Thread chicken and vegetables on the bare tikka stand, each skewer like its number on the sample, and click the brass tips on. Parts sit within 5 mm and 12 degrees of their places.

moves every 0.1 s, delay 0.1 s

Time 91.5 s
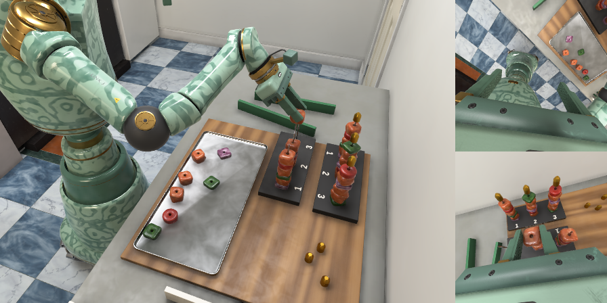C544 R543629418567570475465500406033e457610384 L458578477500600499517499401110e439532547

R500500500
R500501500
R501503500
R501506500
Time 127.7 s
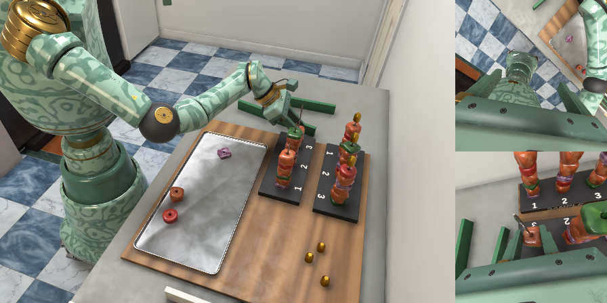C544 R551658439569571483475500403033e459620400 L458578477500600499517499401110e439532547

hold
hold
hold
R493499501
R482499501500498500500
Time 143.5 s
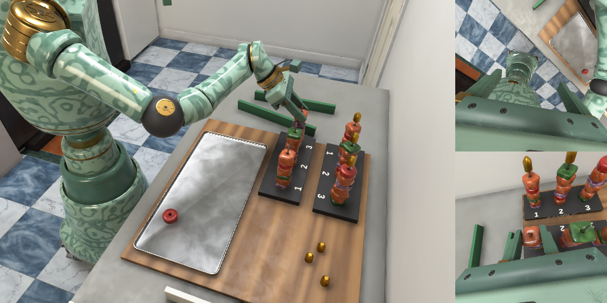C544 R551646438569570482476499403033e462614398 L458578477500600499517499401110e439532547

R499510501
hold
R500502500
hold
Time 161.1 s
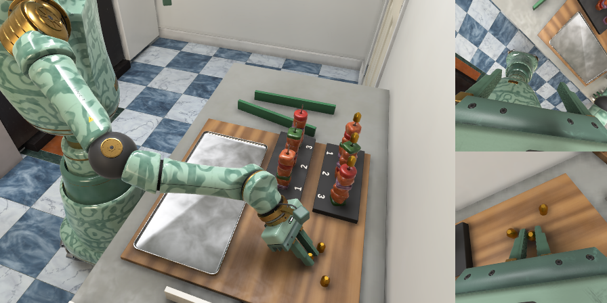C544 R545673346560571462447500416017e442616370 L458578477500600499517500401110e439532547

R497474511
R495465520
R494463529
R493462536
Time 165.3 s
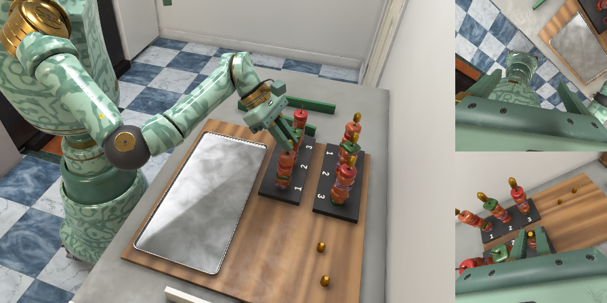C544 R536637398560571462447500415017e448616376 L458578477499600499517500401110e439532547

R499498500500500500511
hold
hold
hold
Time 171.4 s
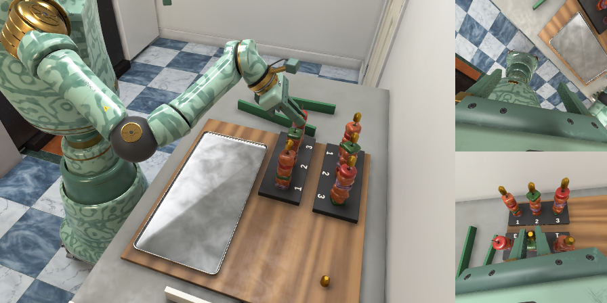C544 R544631417570571489485500401017e452612378 L458578477500600499517500401110e439532547

hold
hold
hold
R499502500
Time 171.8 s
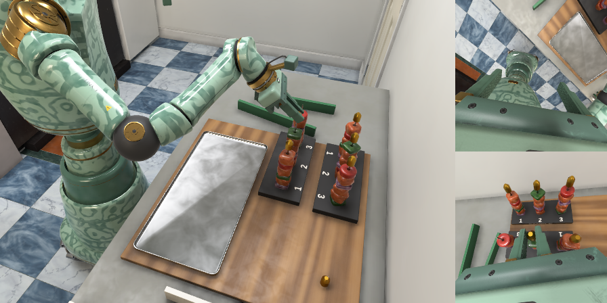C544 R543631419570571490486500401017e452612379 L458578477500600499517500401110e439532547

R499505500
R499508500
R499509500
R500509501
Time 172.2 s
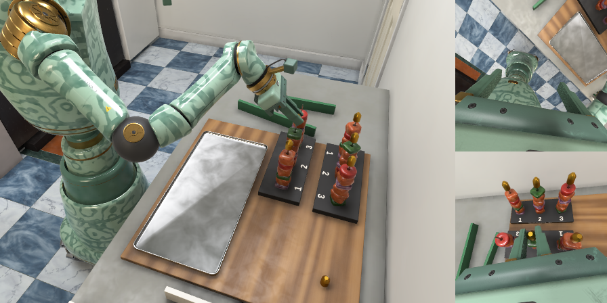C544 R543633419570571490486500401017e452613379 L458578477500600499517499401110e439532547

R500508500
R499504500
hold
hold
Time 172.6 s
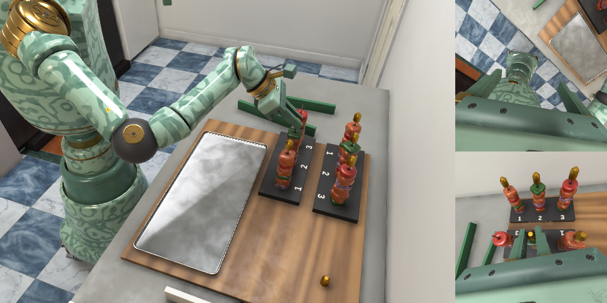C544 R543636419570571490486500401017e451614379 L458578477500600499517499401110e439532547

R499503500
R499507500
R499509499
R499512499
R499513499
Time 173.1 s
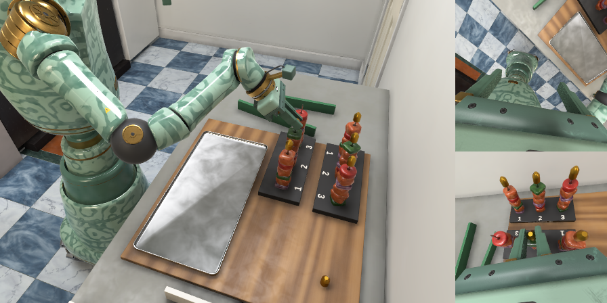C544 R543637419571570490486500401017e451615379 L458578477500600499517499401110e439532547

R499512499
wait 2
R499509499
R499506499
R499502499
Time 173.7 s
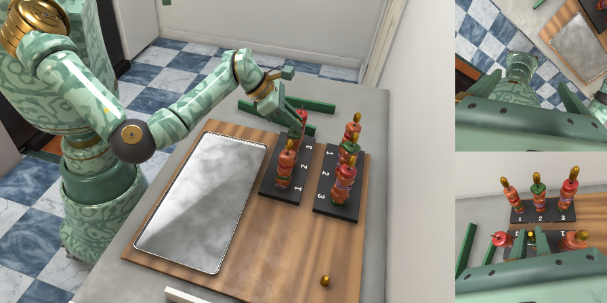C544 R543637419572569490486500401017e451615379 L458578477500600499517499401110e439532547

R499499499
R499498499
hold
hold
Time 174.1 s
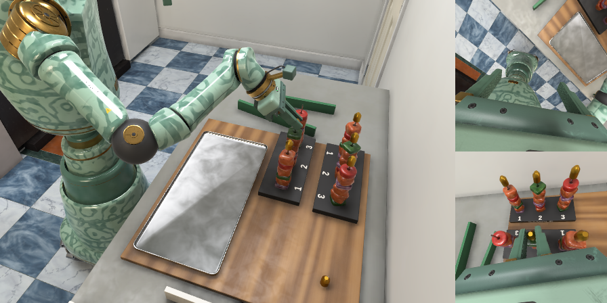C544 R543637419570571490486500401017e451615379 L458578477499600499517499401110e439532547

R499498499500500500511
hold
hold
hold
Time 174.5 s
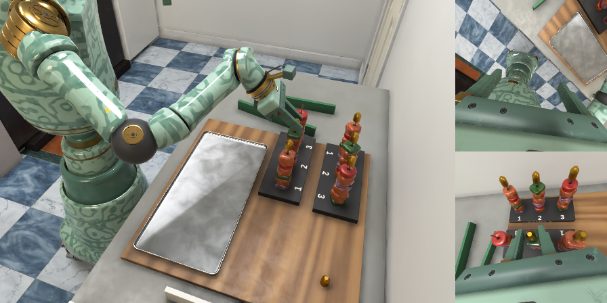C544 R543637419570571490486500401028e451614379 L458578477500600499517499401110e439532547

R500492499
R500480497500501500500
R501472487500503499500
R502472473500504498500
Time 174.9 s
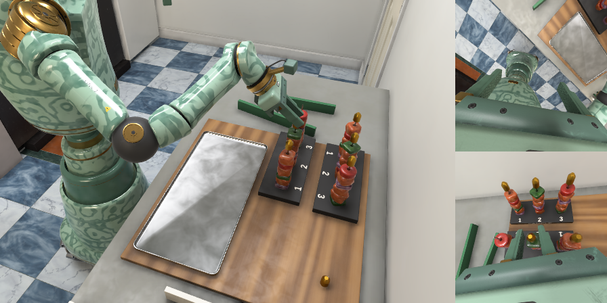C544 R543631418570570490485500401028e452613379 L458578477500600499517500401110e439532547

R504481460500505498500
R505496451499506497500
R505509448499507497500
R505516447499507497500
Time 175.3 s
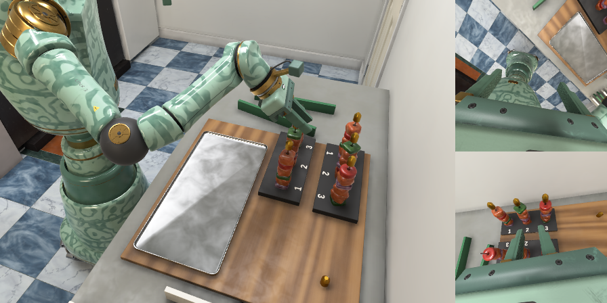C544 R545626400572568483477500403028e449608372 L458578477500600499517499401110e439532547

R504519449499507497500
R504522450499507497500
R504524451499507497503
R504526452499507497500
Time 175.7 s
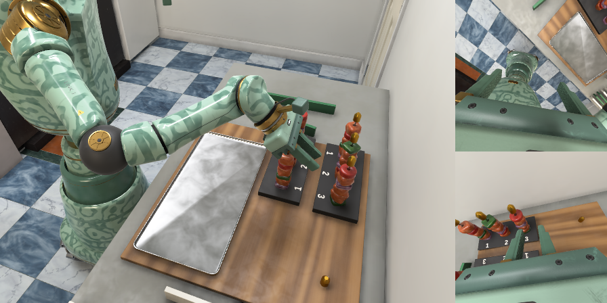C544 R547635379572565476468500405028e442607365 L458578477500600499517499401110e439532547

R504527453499507497500
R504528454499506497500
R504528454499506497500
R504529454498507497500
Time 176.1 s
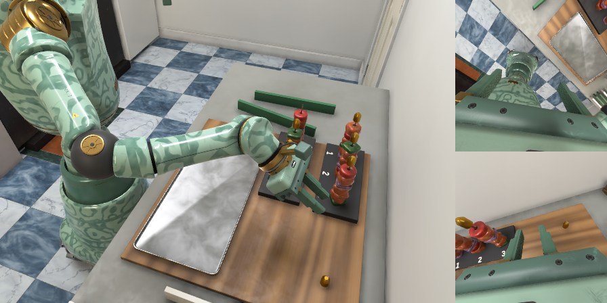C544 R549646359572561468459500409031e438609363 L458578477500600499517499401110e439532547

R504530455498507497500
R504531458498507497500
R503528461499506497500
R503526466499505498500
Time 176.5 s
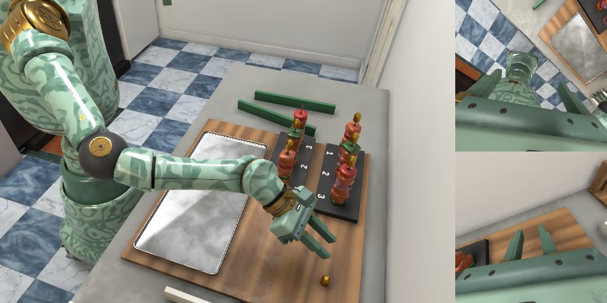C544 R550659340571558460450500413031e440612366 L458578477500600499517499401110e439532547

R502517476499504499500
R501508490
R500501499
hold
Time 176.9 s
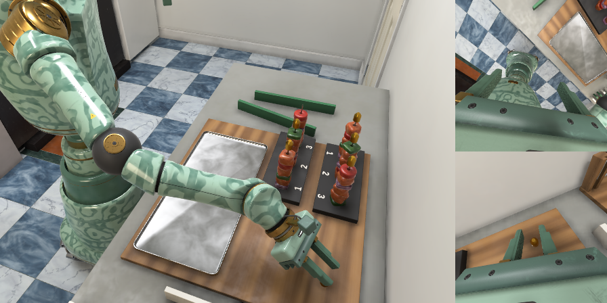C544 R551664332570556456447500415031e444614371 L458578477500600499517499401110e439532547

hold
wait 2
R500500501
hold
R500500500
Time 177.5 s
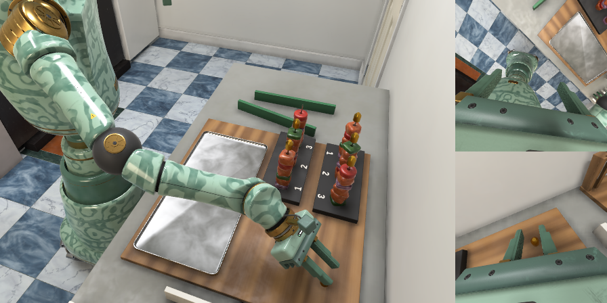C544 R551665332570556456447500415031e444614371 L458578477500600499517499401110e439532547

hold
hold
R500509500
R501518500
R501521500
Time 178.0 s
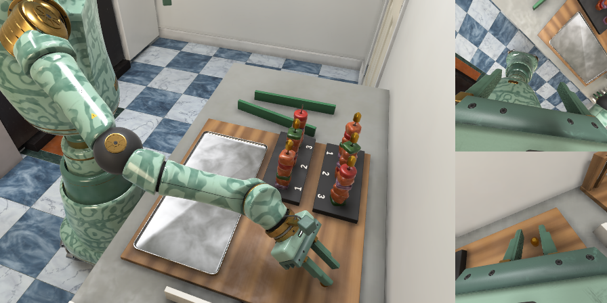C544 R551666332570556456447500415031e445614372 L458578477500600499517499401110e439532547

R500517500
R499510500
hold
hold
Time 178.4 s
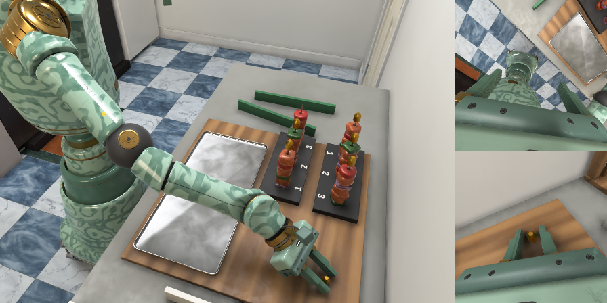C544 R551673332570556456447500415031e448616377 L458578477500600499517500401110e439532547

R499499501500500499469
hold
hold
hold
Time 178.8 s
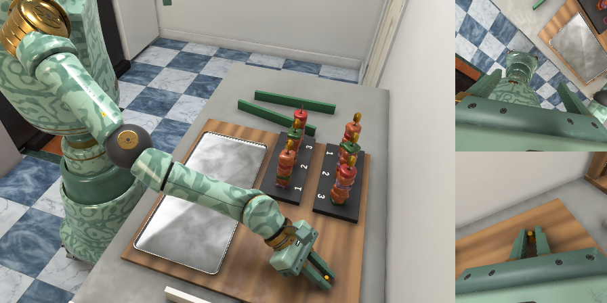C544 R551673332570556456447501415017e448616377 L458578477500600499517499401110e439532547

R500500500
hold
hold
hold
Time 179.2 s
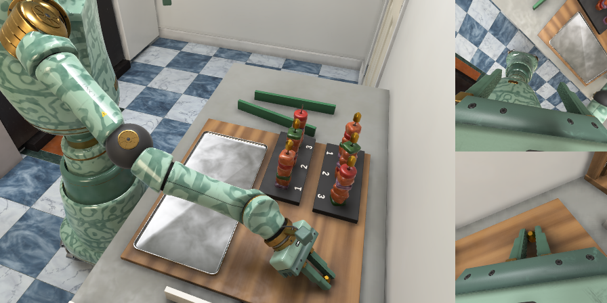C544 R551673332571556456447501415017e448616377 L458578477500600499517499401110e439532547

R500488504
R500476510500499500500
R499466519500496500500
R498462526500494500500
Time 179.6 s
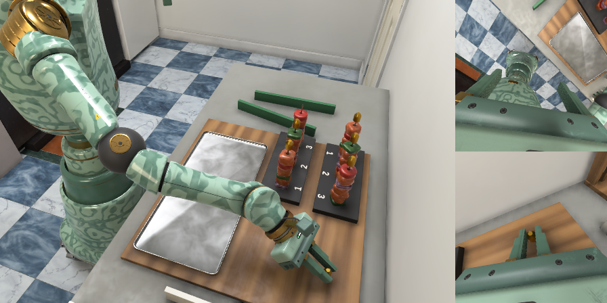C544 R551667335571556457448500415017e445616374 L458578477499600499517500401110e439532547

R499461532500492500500
R500462537500491500500e488491485
R500464541500491500500
R499466543500492500500
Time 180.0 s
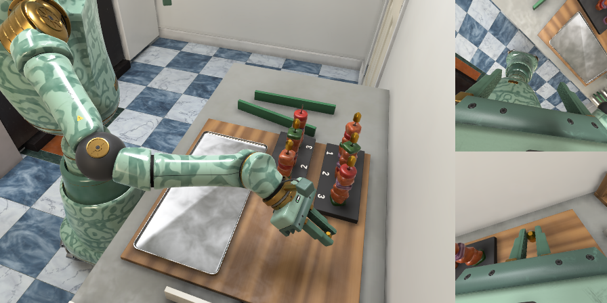C544 R551652349575556465457500410017e439612365 L458578477499600499517500401110e439532547

R499470545500492500500
R500472547500491500500
R500476549500491500500
R499479550500491500500
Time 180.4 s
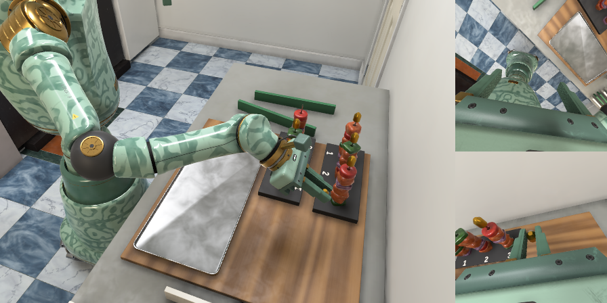C544 R551640367579556473468500405017e438609363 L458578477499600499517500401110e439532547

R499482552501492500500
R499484552501492500500
R499487552500492500500
R499489553500491499500
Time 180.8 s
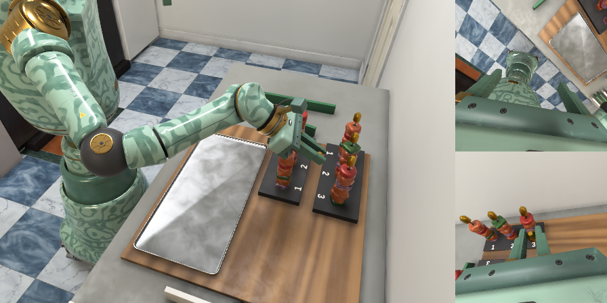C544 R551633389581556483479500402017e441610366 L458578477500600499517500401110e439532547

R499492553500491499500
R499493553500492500500
R499495553500492500500
R498497553500492500500
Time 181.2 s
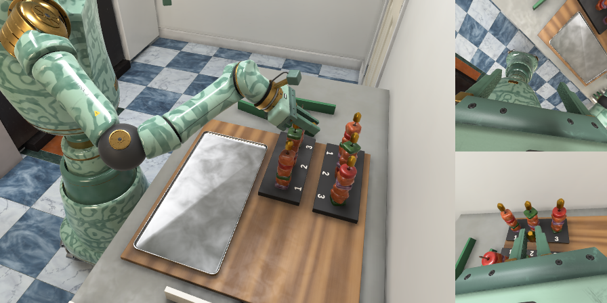C544 R551630411583556492491500400017e447613373 L458578477500600499517500401110e439532547

R498499551501492500500e512510524
R498500548501492500500e511510524
R499500544500493500500
R499501537500494500500
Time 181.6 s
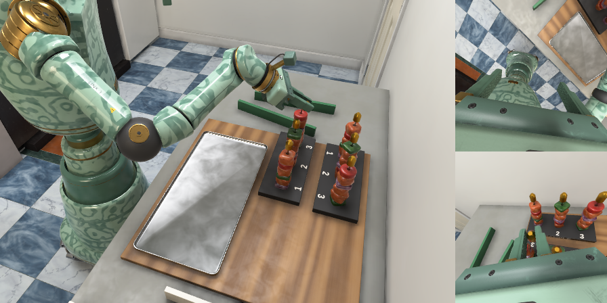C544 R551630432583556502503500400017e452616383 L458578477500600499517500401110e439532547

R499500522
hold
R499499501
hold
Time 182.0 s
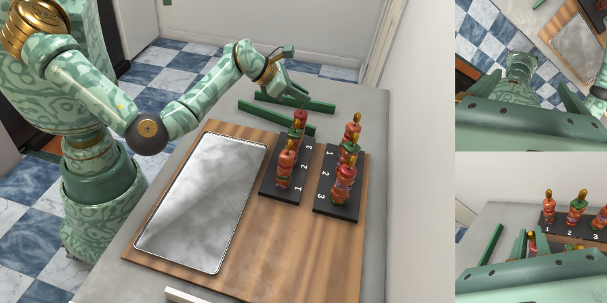C544 R551631439583556506506500400017e455618388 L458578477500600499517500401110e439532547

hold
R500502499
R499505499
R499508499
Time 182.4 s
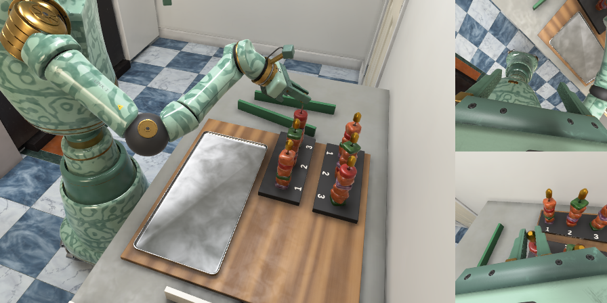C544 R551631439583556506506501400017e455618388 L458578477500600499517499401110e439532547

R499509499
R500508500
R500507500
R499504500
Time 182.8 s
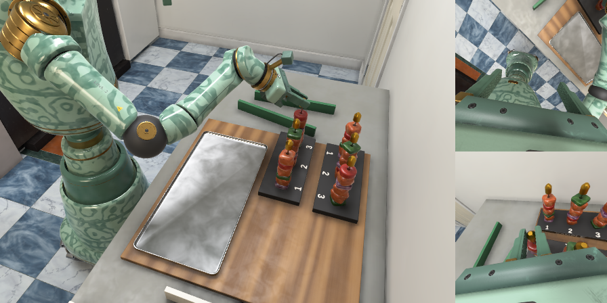C544 R551635439583556506506501400017e454619388 L458578477500600499517499401110e439532547

hold
hold
R499504499
R499508499
R499510499
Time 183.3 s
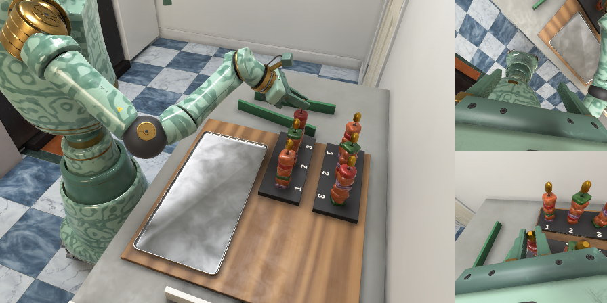C544 R551636439583556506507501400017e454619388 L458578477500600499517499401110e439532547

R499513499
R499514499
hold
R499513499499500503500
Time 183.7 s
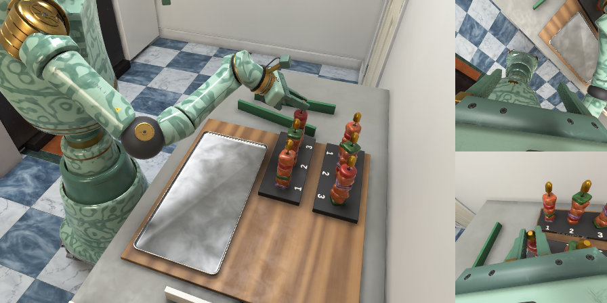C544 R551636439584554506507501400017e453620388 L457578477500600499517499401110e439532547

hold
R499511499
R499509499
R499506499
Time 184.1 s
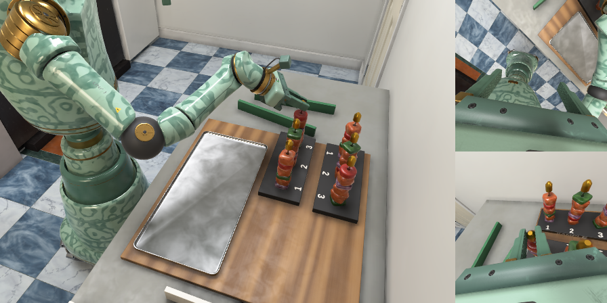C544 R551637440584554506507501400017e453620388 L458578477500600499517499401110e439532547

R499502499
R499498499
hold
R499497499
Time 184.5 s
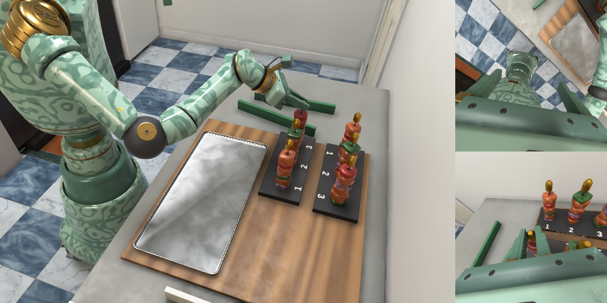C544 R551637440583556506507500400017e453620388 L458578477499600499517499401110e439532547

hold
hold
R499499500
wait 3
R499499500500500500511
hold
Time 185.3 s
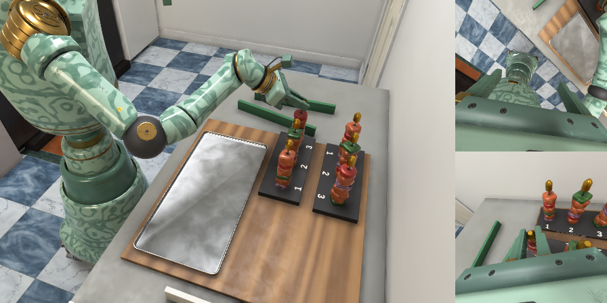C544 R551637440583556506507500400019e454620388 L458578477500600499517499401110e439532547

R498499500
R491496499
R480492497
R470488496
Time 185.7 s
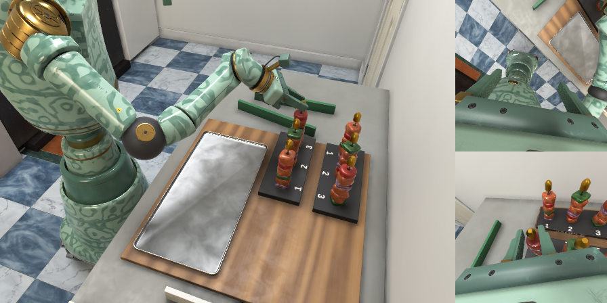C544 R549636439583556506507500400028e453620387 L458578477499600499517499401110e439532547

R464485496
R464485497
R468487498
R479491498
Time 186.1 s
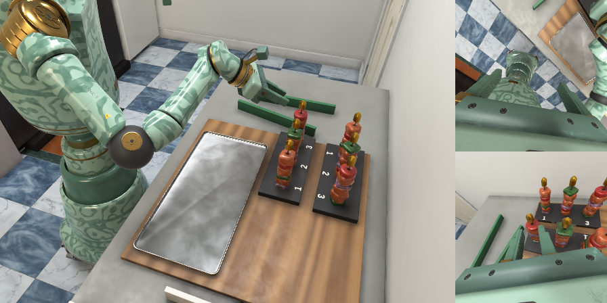C544 R534630438583556506507500400028e448620380 L458578477499600499517499401110e439532547

hold
hold
hold
hold
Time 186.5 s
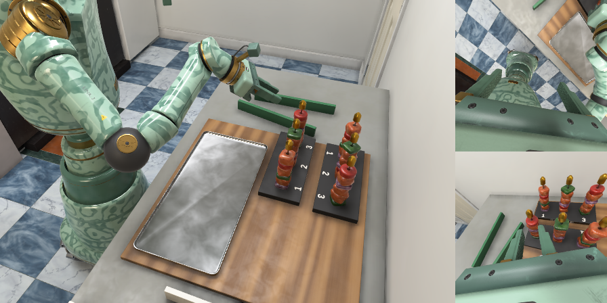C544 R531629438583556506507500400028e446619378 L458578477499600499517499401110e439532547

hold
hold
hold
hold
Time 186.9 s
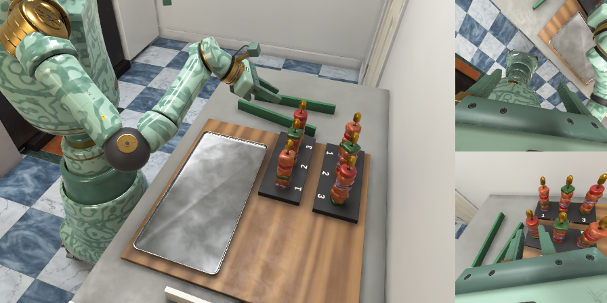C544 R531629438583556506507500400028e446619378 L458578477500600499517499401110e439532547

hold
hold
hold
hold
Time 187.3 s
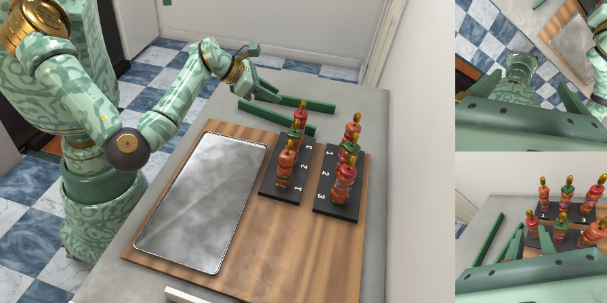C544 R531629438583556506507500400028e446619378 L458578477500600499517499401110e439532547

done
